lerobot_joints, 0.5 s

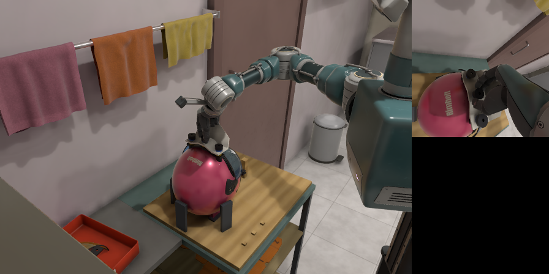R joints 84 62 -90 118 54 -108 121, 486 -295 1095, 0 0 -100, 36 -93 0, 24, tips 15 28 124, 24 66 125, 6 68 126, -10 42 58, -22 41 52. Torso joints 825. Base. Camera 330 646 1639, 14 -86 -50, -99 -16 0
{"j1.pos": 84.5, "j2.pos": 61.7, "j3.pos": -89.7, "j4.pos": 118.1, "j5.pos": 54.2, "j6.pos": -107.9, "j7.pos": 121.2, "grip.pos": 25, "thumb_x.pos": 15.1, "thumb_y.pos": 28.1, "thumb_z.pos": 124.4, "index_x.pos": 24.1, "index_y.pos": 65.7, "index_z.pos": 125.4, "middle_x.pos": 6.3, "middle_y.pos": 67.9, "middle_z.pos": 125.7, "ring_x.pos": -9.8, "ring_y.pos": 42.3, "ring_z.pos": 58.1, "little_x.pos": -21.8, "little_y.pos": 40.8, "little_z.pos": 52.5, "t1.pos": 825.2, "forward.pos": 0.0, "left.pos": 0.0, "turn_left.pos": 0.0}

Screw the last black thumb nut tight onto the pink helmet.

{"j1.pos": 82.9, "j2.pos": 79.4, "j3.pos": -89.1, "j4.pos": 125.7, "j5.pos": 50.7, "j6.pos": -69.7, "j7.pos": 69.6, "grip.pos": 33, "thumb_x.pos": 15.1, "thumb_y.pos": 24.1, "thumb_z.pos": 124.4, "index_x.pos": 24.1, "index_y.pos": 69.8, "index_z.pos": 125.4, "middle_x.pos": 6.3, "middle_y.pos": 70.7, "middle_z.pos": 125.9, "ring_x.pos": -9.8, "ring_y.pos": 42.4, "ring_z.pos": 60.0, "little_x.pos": -20.9, "little_y.pos": 38.8, "little_z.pos": 55.3, "t1.pos": 825.2, "forward.pos": 0.1, "left.pos": 0.0, "turn_left.pos": 0.0}
